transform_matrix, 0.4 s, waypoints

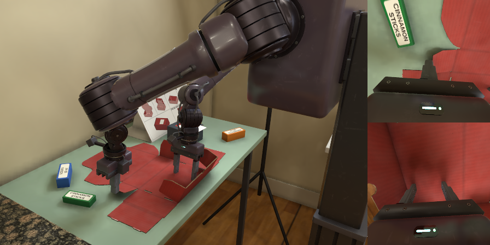R 412 -56 16, 0 13 -99, 100 2 0, 66. L 514 182 36, 7 2 -100, 10 -100 -1, 0. Base. Camera -167 759 632, 54 -75 -39, -81 -59 1
right matrix: -0.016 1.000 0.000 0.412 0.991 0.016 0.132 -0.056 0.132 0.003 -0.991 0.016; gripper: 0.066
left matrix: 0.993 0.099 0.069 0.514 0.098 -0.995 0.016 0.182 0.071 -0.009 -0.997 0.036; gripper: 0.000
base: 0.000 0.000 0.000

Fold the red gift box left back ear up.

right matrix: -0.016 1.000 -0.002 0.407 0.990 0.016 0.138 -0.056 0.138 0.000 -0.990 0.006
left matrix: 0.993 0.097 0.070 0.516 0.097 -0.995 0.004 0.167 0.071 0.003 -0.998 0.056
